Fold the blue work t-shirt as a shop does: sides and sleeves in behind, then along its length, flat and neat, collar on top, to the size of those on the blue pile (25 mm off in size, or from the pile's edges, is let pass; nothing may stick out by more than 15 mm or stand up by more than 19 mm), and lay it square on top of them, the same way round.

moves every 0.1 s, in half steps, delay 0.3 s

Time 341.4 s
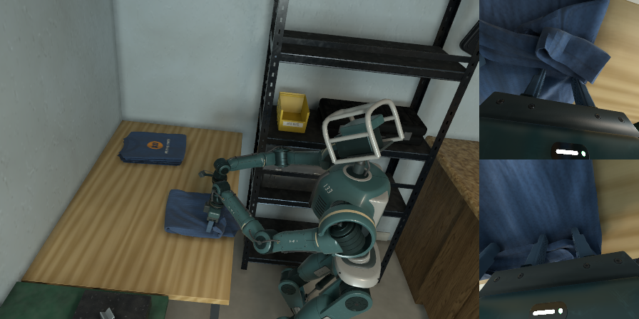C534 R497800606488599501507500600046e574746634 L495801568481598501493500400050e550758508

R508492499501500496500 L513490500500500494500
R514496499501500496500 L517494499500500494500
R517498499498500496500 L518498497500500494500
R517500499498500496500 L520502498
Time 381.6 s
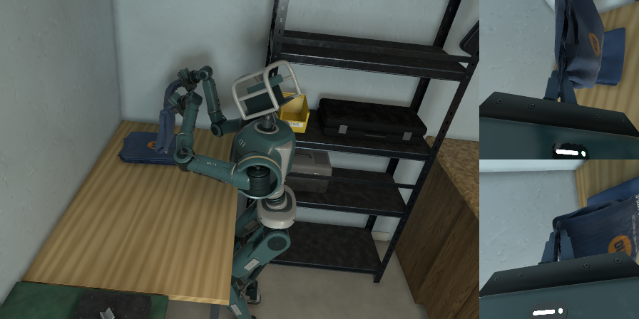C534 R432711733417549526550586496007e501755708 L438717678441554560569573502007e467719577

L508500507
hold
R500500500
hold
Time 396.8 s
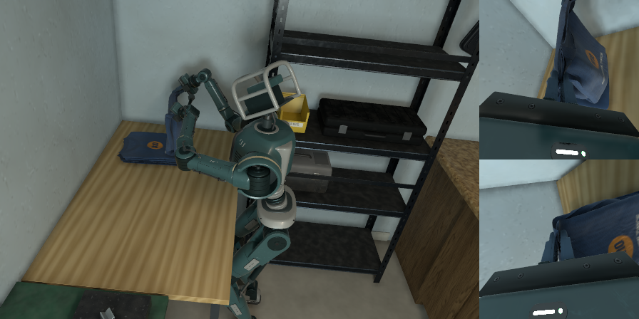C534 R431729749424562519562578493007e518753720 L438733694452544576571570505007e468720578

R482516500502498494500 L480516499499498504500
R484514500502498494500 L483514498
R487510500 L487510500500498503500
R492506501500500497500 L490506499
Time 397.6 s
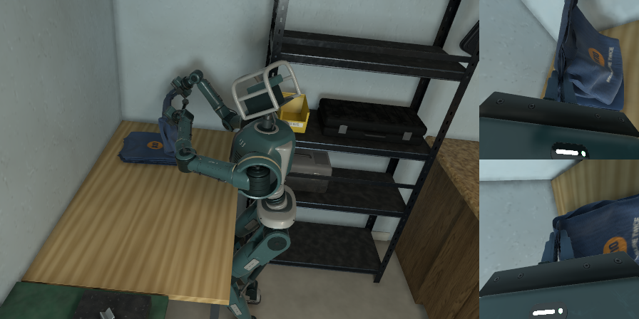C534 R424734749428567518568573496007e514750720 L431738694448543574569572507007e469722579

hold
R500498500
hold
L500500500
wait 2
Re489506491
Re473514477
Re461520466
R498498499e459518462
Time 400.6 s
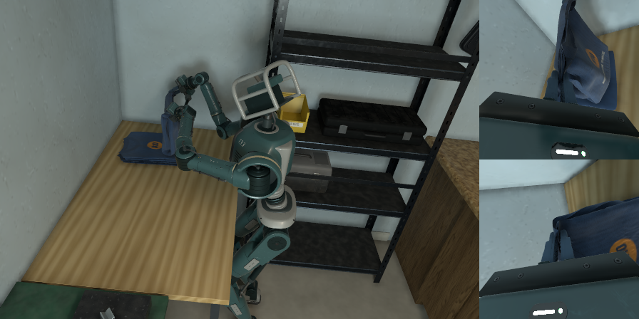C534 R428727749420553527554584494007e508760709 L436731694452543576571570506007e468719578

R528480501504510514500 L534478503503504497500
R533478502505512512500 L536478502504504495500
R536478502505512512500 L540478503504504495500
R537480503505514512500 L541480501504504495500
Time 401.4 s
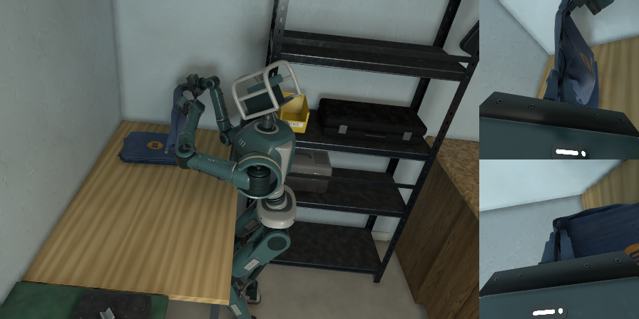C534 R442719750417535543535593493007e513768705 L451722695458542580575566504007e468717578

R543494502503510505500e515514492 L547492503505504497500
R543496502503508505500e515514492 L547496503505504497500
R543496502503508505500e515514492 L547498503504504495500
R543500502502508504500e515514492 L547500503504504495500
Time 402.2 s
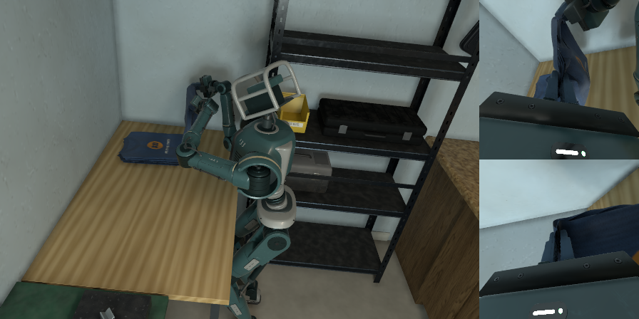C534 R460716750421525556526596493007e519773702 L470719696465540585579562503007e469718581

R521498503 L524498502
R514500502 L517498502
R507500501 L508500499
hold
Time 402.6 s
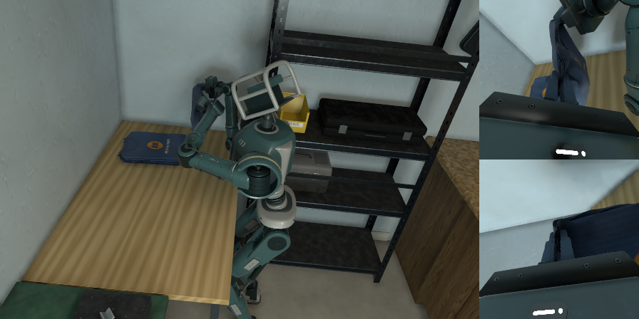C534 R467716751422524558525597493007e521775701 L478719697468539586580560502007e470719582

hold
hold
hold
hold
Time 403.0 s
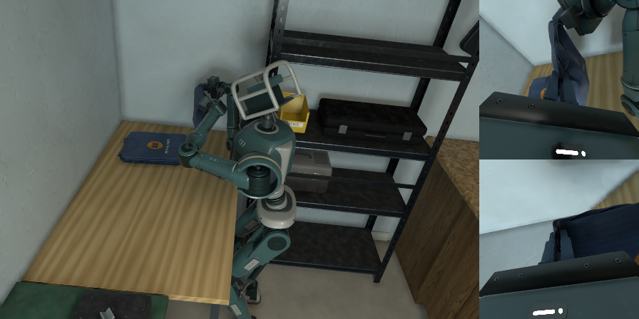C534 R468716751423524558525597493007e522775701 L479719697468539586580560502007e470719582

hold
hold
hold
hold
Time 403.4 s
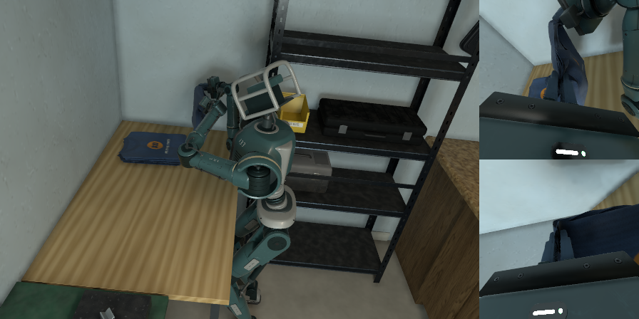C534 R468716751423524558525597493007e522775701 L479719697468539586580560502007e470719582

hold
hold
hold
hold
hold
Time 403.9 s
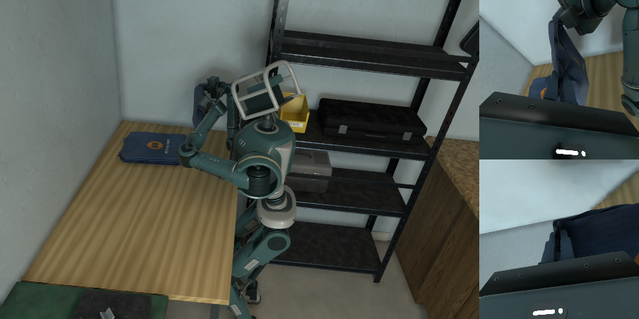C534 R468716751423524558525597493007e522775701 L479719697468539586580560502007e470719582

hold
R500504500 L501504498
R500510500 L500510500
R500518500 L500518500
R499524502 L498524499
R496530502 L497530497
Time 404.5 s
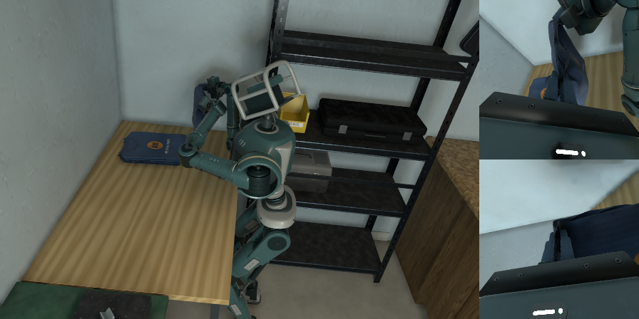C534 R468717751423524558525597493007e522775701 L479720697468539586580560502007e470720582

R492534501 L493534499
R480526499498496499500 L480528499500498503500
R467518498498494496500e490500494 L466518497497496503500
R459510499497492495500 L459510496497496503500
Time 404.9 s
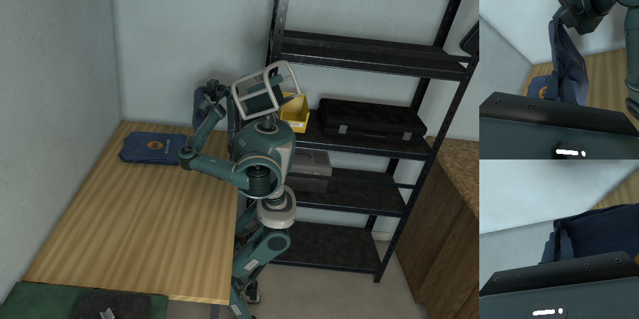C534 R467723751423524558525597493007e525779696 L478726697468539586580560502007e470723581

R457510498497492495500 L457508495497496503500
R459506499498492493500 L456506493496496505500
R460506500497492492500 L456504496497496503500
R460504500497490492500 L457504498497496503500
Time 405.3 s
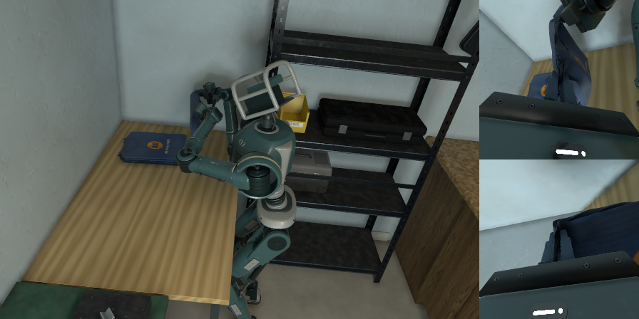C534 R460726750421528554529596493007e522779696 L471729697465540585578562503007e469724579

R460504497497490492500 L457504498497498503500
R461504496497490492500e477482515 L459502496497498503500
R462504499495490490500e477480515 L457502495497496503500
R462506499495490490500e480478517 L457504495497496503500
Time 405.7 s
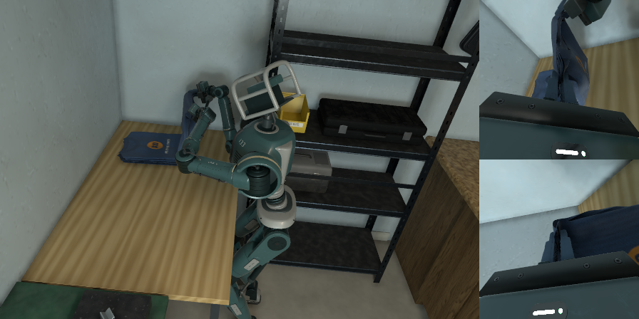C534 R451727750419535547536593493007e520775700 L461731696462541583576565503007e468723578

R464506498495490488500e483476520 L457506498496496502500
R464508498495488488500e482476518 L459508496496496502500
R467506498495488488500 L461506496497496503500
R469508500495488488500 L463508497497494503500
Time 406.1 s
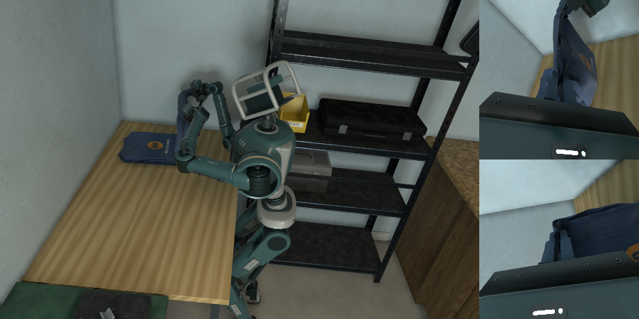C534 R442728750419543540543590492007e515770704 L452732695459543581575566504007e468722577

R469508500495488488500 L463508497497494503500
R467512498495488488500 L463510497496494505500
R467512498495488485500 L461510496e499490504
R467512498495490485500 L464510498499496504500
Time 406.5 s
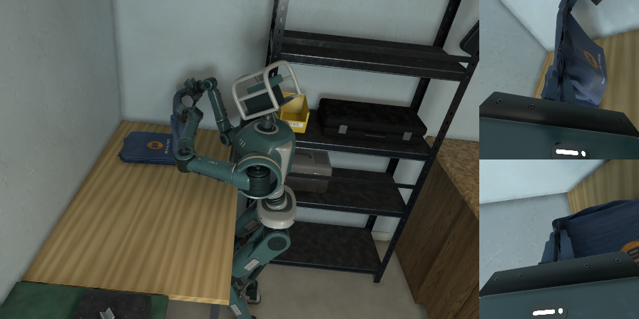C534 R436730749420550532551586493007e512765707 L445733695455543578574567505007e468721577

R469512500496492486500 L466512497499494504500
R473512498496492489500 L473514498499496504500
R477510499498494490500 L476512498499496504500
R483508498498496493500 L480508499
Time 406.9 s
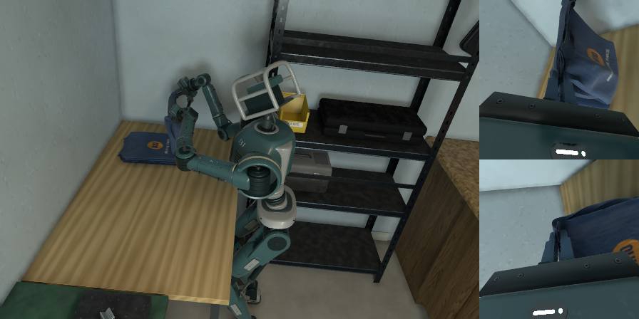C534 R429732749423560523561579495007e508759710 L437735694452544576572570505007e468720578

R487506500498498496500 L487504500500498503500
R493502499500498497495
hold
R500498500500500500500 L500500500
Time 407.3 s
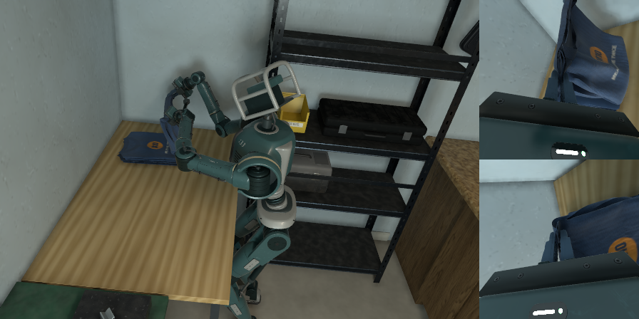C534 R425734749427565519566575496007e505756711 L432738694449543574570571506007e468721578

R500500500
hold
hold
hold
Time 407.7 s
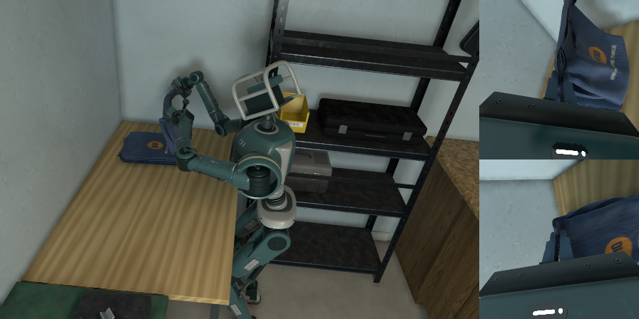C534 R424734749427566519567574496005e505755711 L432738694448543574569572507007e468721579

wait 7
R497500500500500497500 L496500499500500503500
R493502499 L491502498
R487504500500498494500 L486504498502498504500
R483508498500496494500 L480506499502498504500
R479508500499496492500 L477508499502498507500
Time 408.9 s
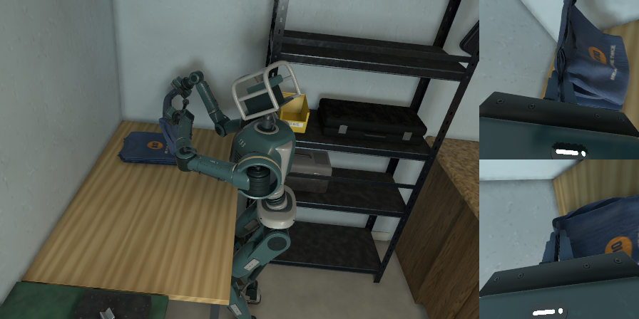C534 R423735749428567519567574496005e505755711 L431738694448542574569572506007e468721578

R476510500499498492500 L474510496502500507500
R474510499501498490500 L471512497502500507500
R473514498501498490500 L469512497502498507500
R473514498499496489500 L471512497502498507500
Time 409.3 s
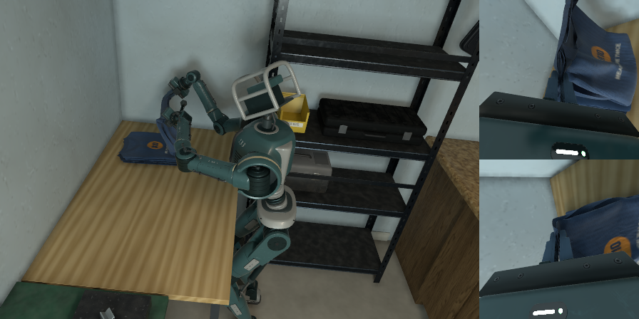C534 R419736748431570517571570497005e502751712 L427740694446540574566575508007e468723579

R474514499498496490500 L473512498503500505500
R476514498499498492500 L474514496503500505500
R477514499501498493500 L476514498503500505500
R480512499501498493500 L479512497502500504500
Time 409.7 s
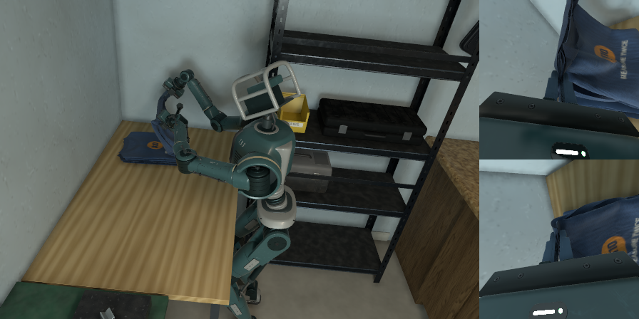C534 R414739748436575515576565499005e498747711 L421742693444537574563578509007e469725579

R484512500501498493500 L481510497502500504500
R489508501500498494500 L486508498
R492506501 L490506499
R496502499 L496502499502502501500
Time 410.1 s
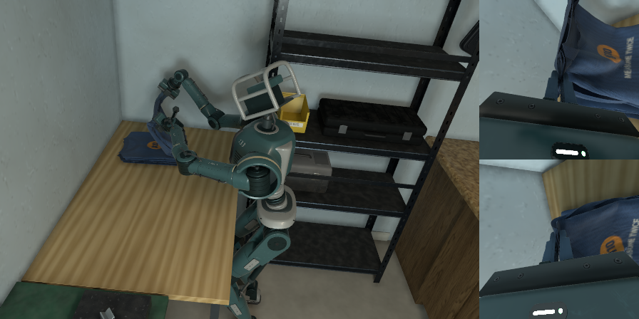C534 R409742748440579514580560500005e494744710 L416745692443534575560579510007e469726579

R498502499501500498500
hold
hold
hold
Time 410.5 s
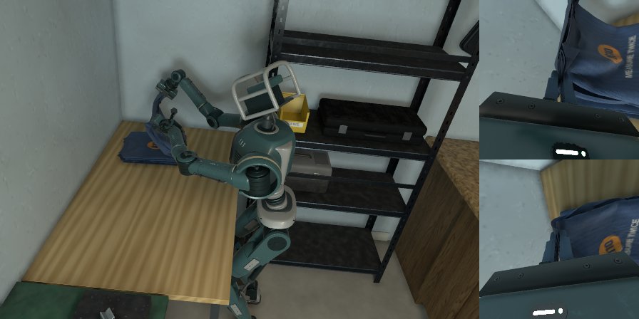C534 R407743747441580513581559501005e494743710 L414746692443533576559580510007e469727579

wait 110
R506494500500500503500 L504494501
R510488501500502506500 L510490501500500500500
R517482502501504508500 L517482502500500497500
R523476501501506511500e514520499 L521476503498500496500
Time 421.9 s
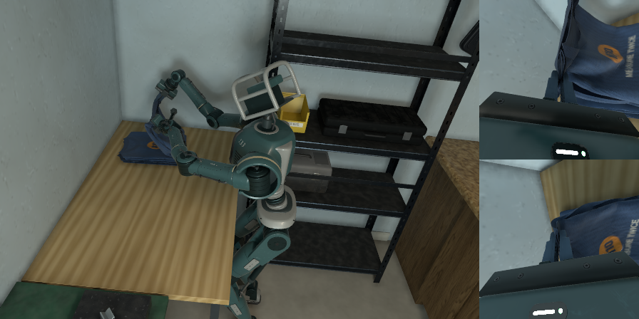C534 R408743747441580514580560501005e494743710 L415746692444533576560580510007e469727579

R528472501501506514500 L527470502498500496500
R533468502503508515500 L534466503500502494500
R537468503503508518500 L537466503501502493500
R537466503504508520500 L540466503501502493500
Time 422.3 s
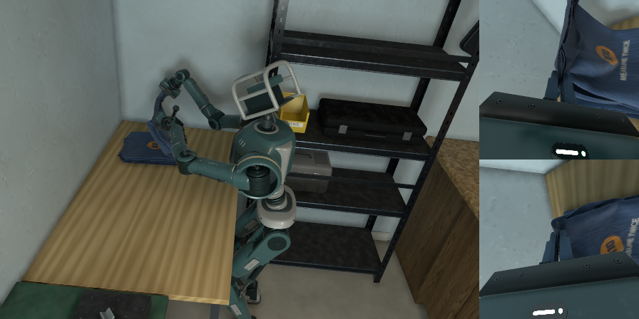C534 R413737748434573517574567498005e497747710 L420741693445536575562578509007e469724578

R540466503504510520500 L543466502501502493500
R540466503504510520500 L543466502501504493500e495478496
R538468501504508520500 L544468504501506493500e495474496
R538470501504508520500 L546470502501506493500e496478499
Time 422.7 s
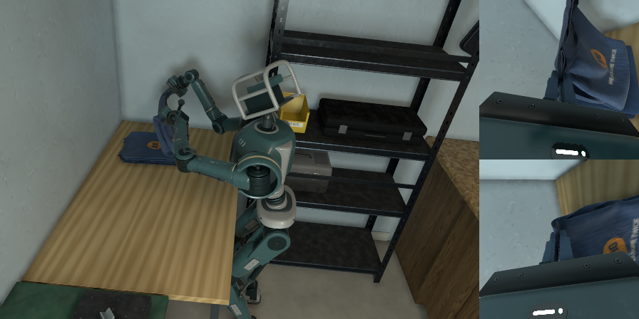C534 R421731748427564523565576495005e503753711 L427734693448538576566575508007e468721577

R541472501506508518500 L547472503501504493500e500486500
R541472501504510517500 L547472503501504493500
R543472502504510517500 L551472505501504493500
R543478502504510517500 L551478502501504493500
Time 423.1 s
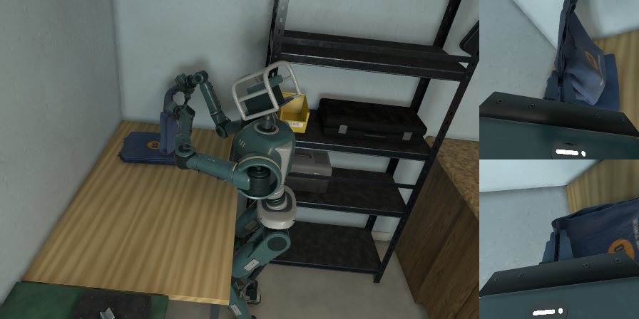C534 R429725749420553529554584494005e508759711 L437728694452541578570571506007e467716576

R546480502506512518500e514526483 L550480503502504494500
R546480502507512516500e514526480 L550480503502504494500
R546482502507514514500e514524483 L553480503504504495500
R547484503505514512500 L556482503505504494500
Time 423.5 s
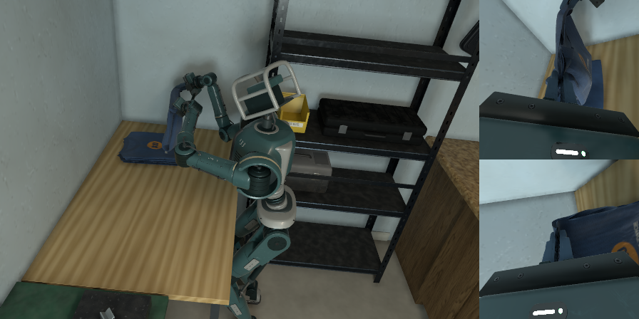C534 R439720749417542537543590493005e512764708 L447723695457542580574567504007e467714577

R548486502505512512500 L554488504505506494500
R548490502505512510500 L553490503505506494500
R550494503503512508500 L554494504504504495500
R548498502503510505500 L556498503504504495500
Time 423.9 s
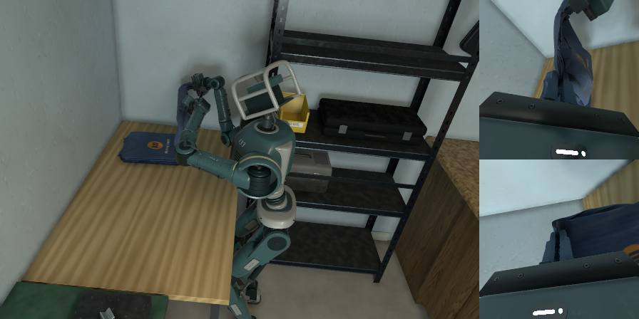C534 R449716750417532546533594494005e515769706 L458720695461542582577564504007e468714578

R547500503502508504500 L554500504504506495500
R543500502502506504500e510514488 L550500503505506497500
R537500503502504504500e506512490 L544500504504504498500
R533500502502504501500e508508494 L537500503504504498500
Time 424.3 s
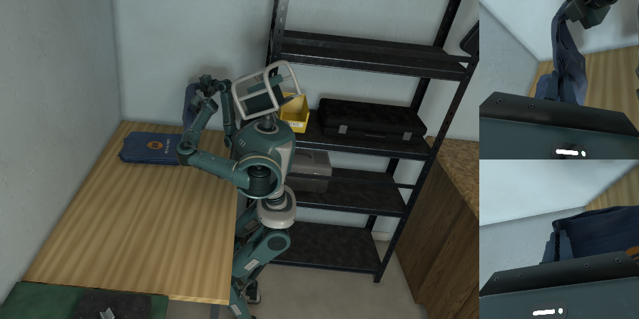C534 R461716751420527553528596493005e520772704 L471719696466540585579561503007e469715580

R524500502 L530500502
R517500502500502500500 L520500501501502498500
L510500501
hold
